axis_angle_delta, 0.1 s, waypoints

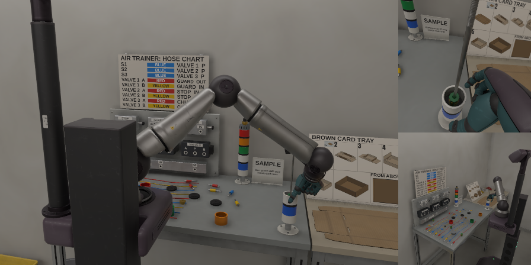R 359 -488 146, 17 39 -91, 91 -40 0, 49, tips 15 3 125, 15 90 126, 7 44 71, -10 41 63, -22 40 57. Base. Camera -801 -381 641, 95 20 -24, 21 -98 1

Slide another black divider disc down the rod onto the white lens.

position: -5.3 0.9 2.9; rotation: -0.35 -0.21 -0.91 0.2; gripper: 5.3; thumb: 0.0 -0.2 0.0; index: 0.0 0.3 0.0; middle: -0.1 0.0 0.3; ring: 0.0 -0.1 0.3; little: 0.1 -0.1 0.3
base: 0.0 0.0 0.0
